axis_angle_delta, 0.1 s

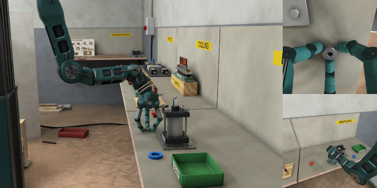R 466 23 18, -1 0 -100, -80 60 0, 30, tips 0 -23 152, 20 12 152, -20 12 152. Base. Camera 192 -1298 433, 18 96 -20, 98 -18 -1

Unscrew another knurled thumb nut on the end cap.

position: 0.0 0.0 2.1; rotation: 0.00 0.00 -1.00 3.0; gripper: 3.0; thumb: 0.0 0.0 0.0; index: 0.0 0.0 0.0; middle: 0.0 0.0 0.0
base: 0.0 0.0 0.0
